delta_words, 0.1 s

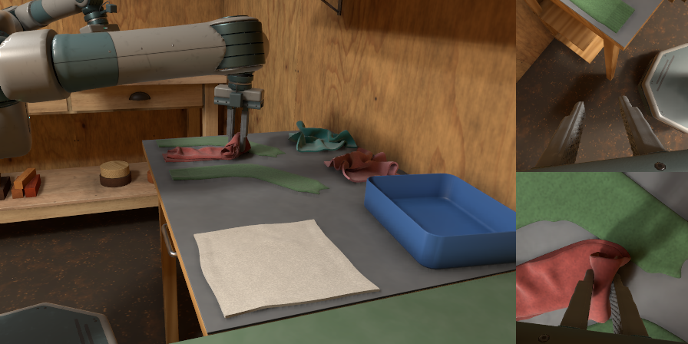R -49 375 1196, -4 100 2, 98 4 -21, 22. L -448 233 1442, 31 94 -15, -42 0 -91, 48. Base. Camera 1203, 1 35 94, 100 -3 0

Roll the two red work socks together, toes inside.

R left 5 near 1 tipnear 1 ccw 6 tipright 6 close 1 L right 0 B500500500
